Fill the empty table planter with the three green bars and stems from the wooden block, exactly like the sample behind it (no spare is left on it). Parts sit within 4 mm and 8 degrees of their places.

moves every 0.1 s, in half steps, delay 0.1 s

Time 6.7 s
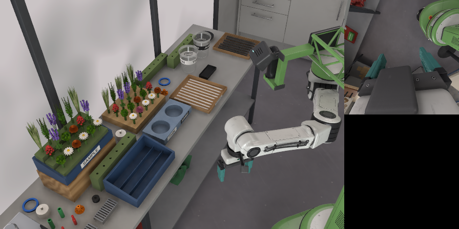C545 R539784454500600500594500533094e617745475

hold
R500498500
R500492500e500492500
R500482500e500482500
R500472500e500472500
R500466500e500466500
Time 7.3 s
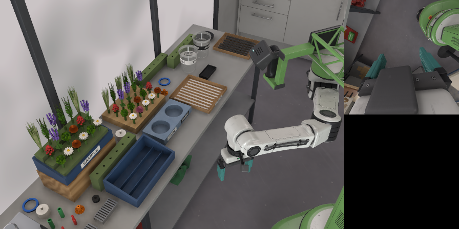C545 R539782454500600500594500533094e617743475

R500458500e500460500
R502450500e500454500
R500446500e498450502
R500448500e498452502
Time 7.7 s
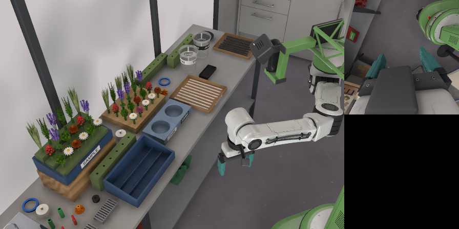C545 R539773454500600500594500533094e617735475

R500454500e500456500
R502454500e500456500
R500456500e500458500
R500456500e500458500
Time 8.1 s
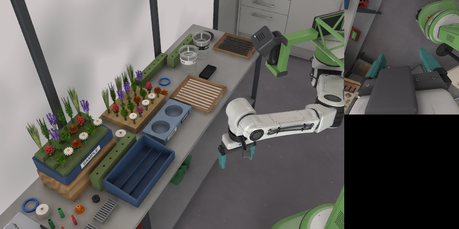C545 R539763454500600500594500533094e617725475

R500458502e500458500
R500460500e502458500
R500458500e500456500
R500458500e500456500
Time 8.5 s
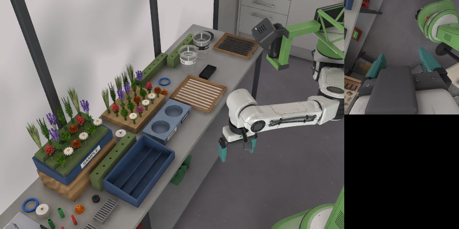C545 R539755455500600500594500533094e617717475

R500458500e502458500
R500456500e500458500
R502456500e500458500
R500460500e500460500
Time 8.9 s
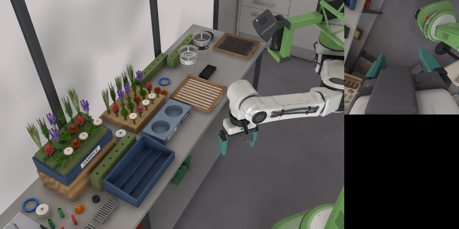C545 R539747454500600500594500533094e617708475

R500458500e500458500
R500458500e500458500
R500456500e500458500
R500456500e500458500
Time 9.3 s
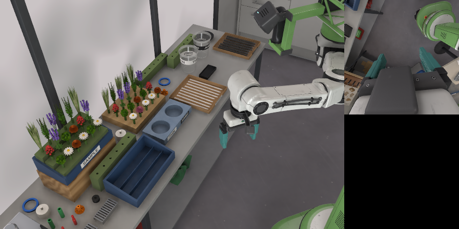C545 R539737454500600500594500533094e617699475

R500456502e500456500
R502458502e502458500
R502460500e502460500
R500460500e500460500
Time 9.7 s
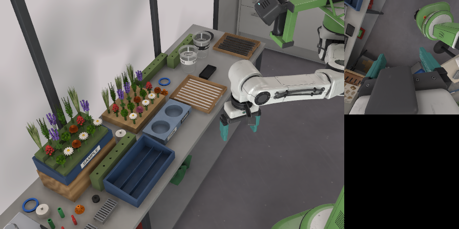C545 R539728455500600500594500533094e617690475

R500460500e500460500
R500460500e500460500
R500460500e500460500
R500460500e500460498
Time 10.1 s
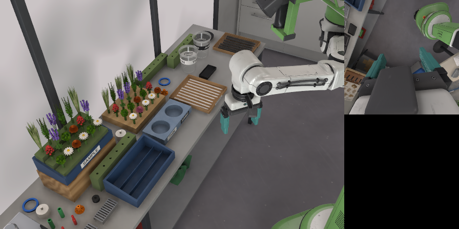C545 R539720455500600500594500533094e617682475

R500466500e502462498
R500476500e504470498
R500484500e500484498
Re500492500
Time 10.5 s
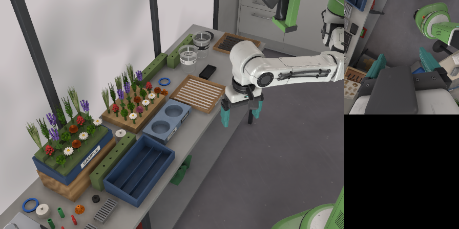C545 R539713455500600500594500533094e617674475

hold
hold
hold
B502499502
B506497504
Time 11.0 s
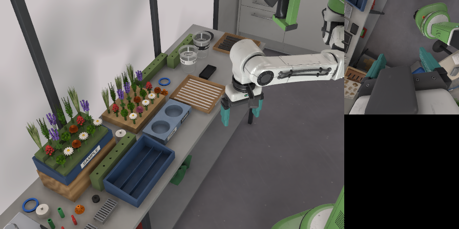C545 R539712454500600500594500533094e617673475

B510495507
B514493510
B518490514
B522488517
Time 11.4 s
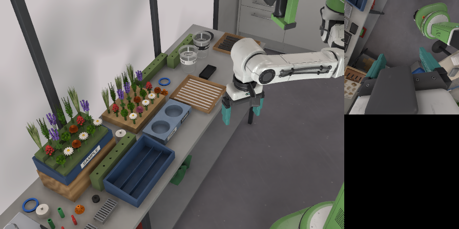C545 R540712456500600500594500535094e618673478

B526487519
B530486521
B533484524
B536482527
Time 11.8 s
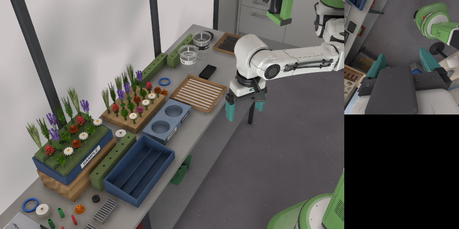C545 R543712461500600500591500541094e619673487

B539480529
B542479530
B544478532
B546478534
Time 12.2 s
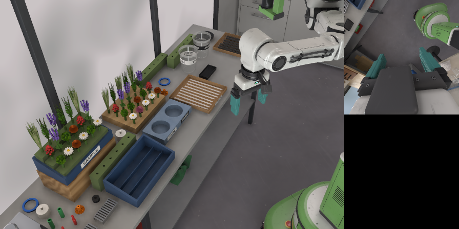C545 R548712469500600500588500548094e621673502

B548477535
B549476536
B550475536
R502500500 B551475537
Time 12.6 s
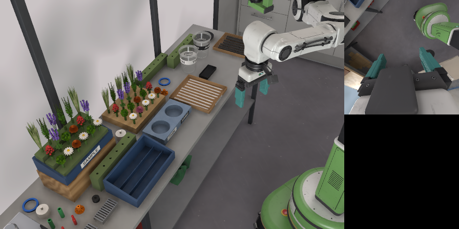C545 R552712479500600500582500557094e621673519

B552475538
B551475537
B551475537
B550476537
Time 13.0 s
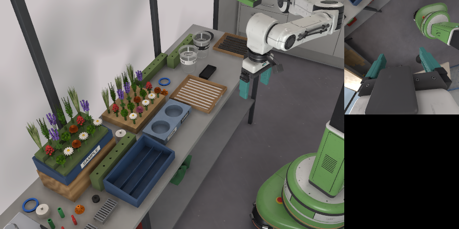C545 R555712490500600500575500566094e620673538

B549477536
B547477534
B546477533
B544478532
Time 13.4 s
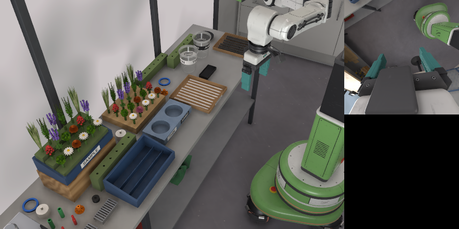C545 R557712499500600500568500573094e616673555

B541480530
B538481528
B536482526
B533484524
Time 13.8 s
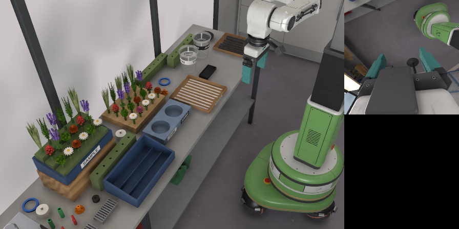C545 R558712510500600500560500580094e611673570

B529486521
B525487519
B521489516
B517491513
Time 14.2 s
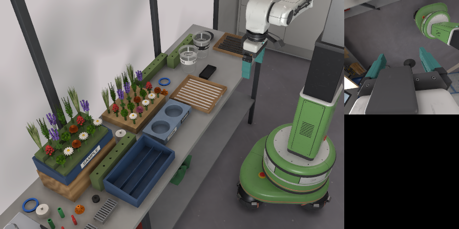C545 R557712516500600500555500583094e607673580

B513493510
B509495507
B505497503
hold
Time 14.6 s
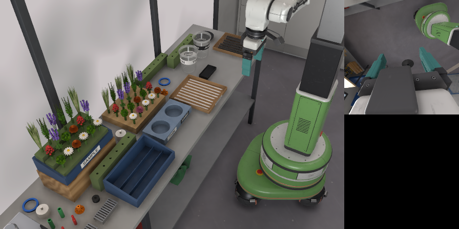C545 R558712520500600500552500586094e605673585

hold
R484514516500504500470
R463528532500510502500
R443544550502516502500
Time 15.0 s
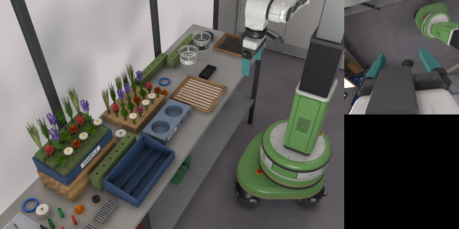C545 R556713521500600500552500585094e605673585

R432552562502518502500e508524495
R427558568502520502500e506526495
R427558570502520504500e499526492
R429558572502520504500e495530490
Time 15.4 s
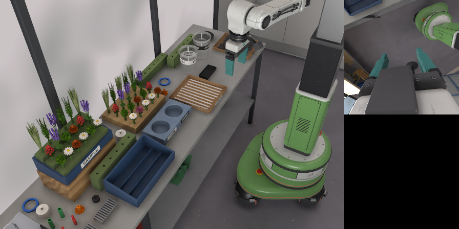C545 R543723533499600501563500578075e607678584

R429558574502520504500e487530487
R432558576504520504500e485532488
R434558577504520502500e480534486
R438558579502520502500e474536485
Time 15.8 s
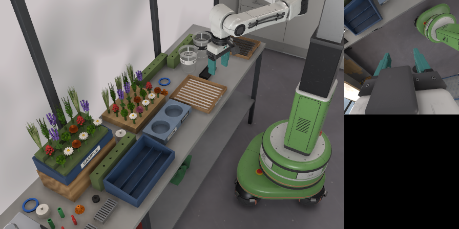C545 R529735548497600503573500568064e605685582

R438558579502522502500e470532485
R440558581502522504500e464530486
R440558581504520504500e462534486
R442558583504520502500e458534486
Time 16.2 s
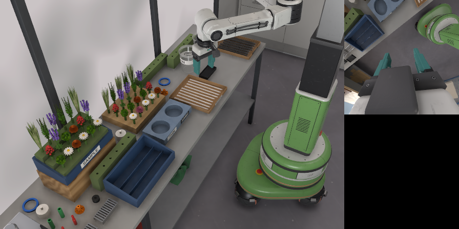C545 R516748565497600505583500556064e599691579

R445558584502520502500
R447558586502520502500
R447558586504522502500
R449560586504522502500
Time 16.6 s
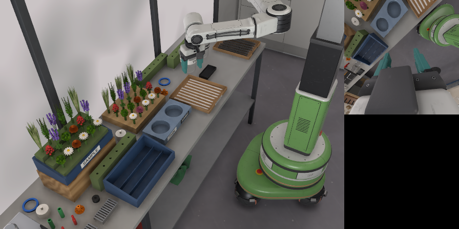C545 R504760582496600508590500544064e589699576

R449558588504520502500e435534495
R453558589502520502500e435528497
R453558589502522502500
R455560589504522502500
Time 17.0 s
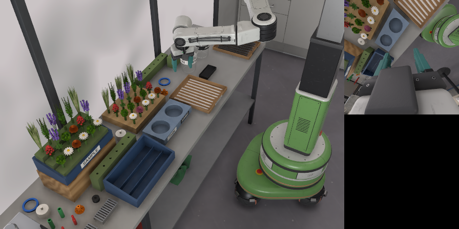C545 R494772600497599510596500530064e575706575

R455556589504520502500
R457558591504520502500
R458558593502520502500e416538521
R457558591502520500500e416536525
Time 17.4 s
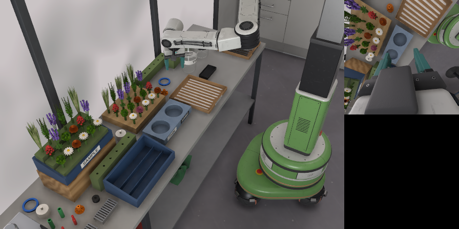C545 R484785619498599514599500515064e560716577

R459558591504520500500e417540531
R462558593504520502500e423544534
R462558593502520502500e422542541
R462556593502522502500e423542547
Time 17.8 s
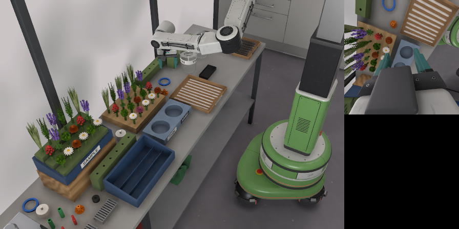C545 R476797639500599516600500500064e542724583

R464558594504522500500e423542552
R464558594504520500500
R464558594504520500500
R466558592504520502500
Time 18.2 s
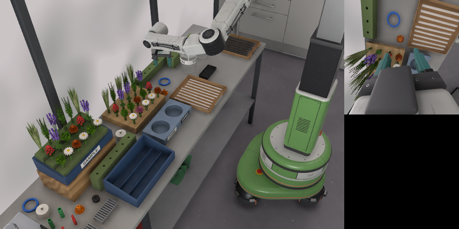C545 R468810658503598518599499485064e526733594

R466558592502520502500
R466558594502520500500
R466556596504520500500e439532587
R466556594504520500500
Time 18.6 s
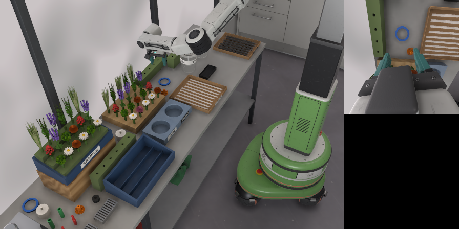C545 R461822678507598519595499470064e513742610

R466556592502520502500
R468558594502520500500
R469554588504520500500
R473542571504516500500
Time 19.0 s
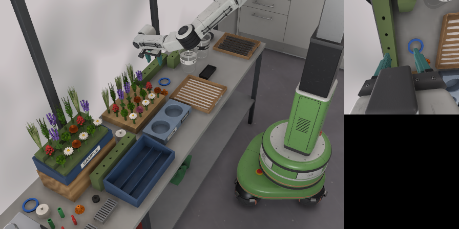C545 R455833695510598520591499458064e502749630

R481530550502510502500
R489516527
R495504509500502502500
hold
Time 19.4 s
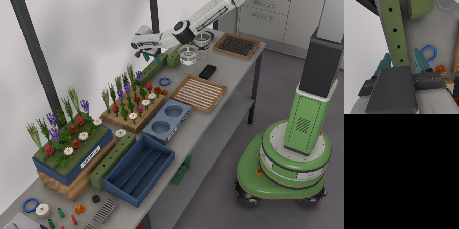C545 R450842709512597520586500449064e498752645

hold
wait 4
R498498500
hold
R500498500
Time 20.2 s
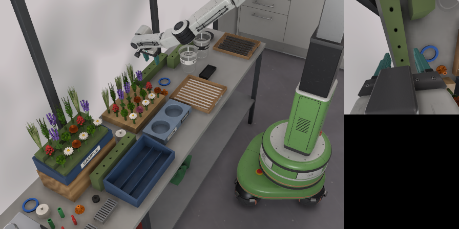C545 R450841709512597520586500449064e498752645

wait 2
R500502498
R498506498
R496510498
R496510498
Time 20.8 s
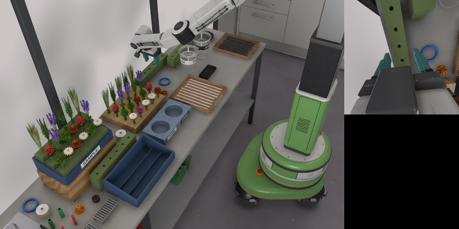C545 R450842708512597520586500449064e498752645

R496510498
R496510498500498500500
R496510498
R496510498
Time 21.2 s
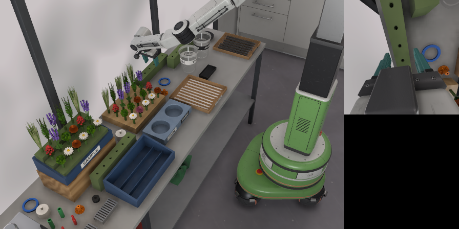C545 R449844708512597520586500449064e498753647

R498510500
R500512500
R500512500
R500510500
